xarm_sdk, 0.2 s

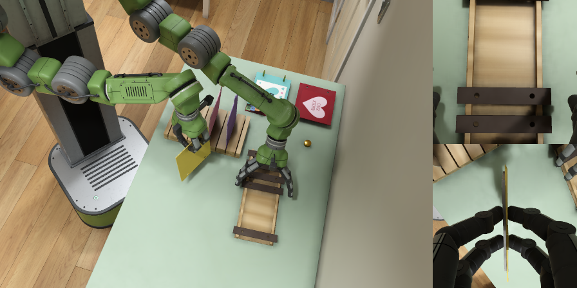R 521 139 212, 4 9 -100, 98 20 6, 0, tips 18 -6 146, 18 8 145, -18 8 146, -18 -7 146. L 707 282 59, 32 -38 -87, -76 -65 1, 126, tips 18 83 141, 18 -83 141, -18 -83 141, -18 83 141. Base. Camera 1019 -223 1219, -38 35 -85, 60 80 6
right.set_servo_cartesian([520.5, 138.7, 211.7, 176.7, -4.6, 102.0])
right.set_gripper_position(0)
right.move_thumb(18.5, -6.4, 145.6)
right.move_index(18.4, 8.1, 145.5)
right.move_middle(-18.4, 7.8, 145.9)
right.move_ring(-18.4, -6.7, 145.8)
left.set_servo_cartesian([706.6, 282.2, 59.2, 179.5, -29.7, -48.9])
left.set_gripper_position(850)
left.move_thumb(18.3, 82.9, 141.1)
left.move_index(18.4, -82.7, 141.1)
left.move_middle(-18.4, -82.8, 141.3)
left.move_ring(-18.4, 82.7, 141.4)
base.move(0.0, 0.0, 0.0)

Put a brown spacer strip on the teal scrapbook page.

right.set_servo_cartesian([520.4, 138.7, 211.9, 176.7, -4.6, 102.0])
right.set_gripper_position(2)
right.move_thumb(18.5, 16.4, 131.7)
right.move_index(18.4, -24.4, 124.1)
right.move_middle(-18.4, -26.4, 123.5)
right.move_ring(-18.4, 26.3, 123.8)
left.set_servo_cartesian([706.1, 282.9, 50.9, 179.7, -30.1, -48.5])
left.move_thumb(18.3, 82.3, 141.0)
left.move_index(18.4, -82.6, 141.2)
left.move_middle(-18.4, -82.8, 141.4)
base.move(-0.1, 0.1, 0.0)
